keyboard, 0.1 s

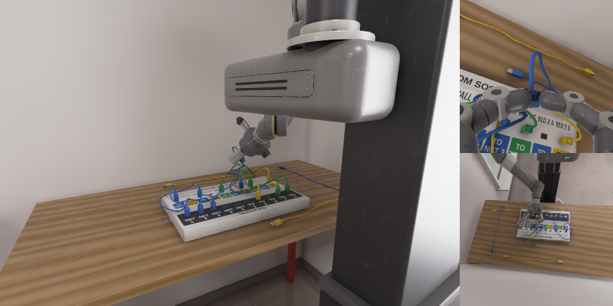R 43 239 966, -33 55 77, 75 -34 57, 7, tips 0 -18 159, 30 104 172, 0 13 161, -30 104 172. Base. Camera 404, 0 23 97, 100 1 0

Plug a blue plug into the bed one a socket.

> a14 f12 s12 e3 j2 x7 thumb 0 1 -1 index 0 -1 0 middle 0 -1 -1 ring 0 -1 0
